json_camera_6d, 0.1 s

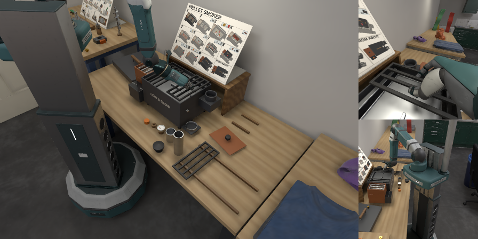R 43 -165 1181, 41 30 86, 70 51 -51, 18, tips 16 25 124, 16 70 125, 6 45 63. Base. Camera 1658, 1 -71 -70
{"arm": {"position": [0.043, -0.165, 1.181], "rotation": [0.587, -0.810, 0.000, 0.699, 0.506, -0.506], "gripper": 0.018, "thumb": [0.016, 0.025, 0.124], "index": [0.016, 0.070, 0.125], "middle": [0.006, 0.045, 0.063]}, "base": [0.000, 0.000, 0.000]}

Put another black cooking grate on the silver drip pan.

{"arm": {"position": [0.044, -0.162, 1.182], "rotation": [0.587, -0.810, 0.015, 0.705, 0.502, -0.501], "gripper": 0.002, "thumb": [0.020, 0.052, 0.115], "index": [0.019, 0.045, 0.116], "middle": [0.006, 0.045, 0.063]}, "base": [0.000, 0.000, 0.000]}
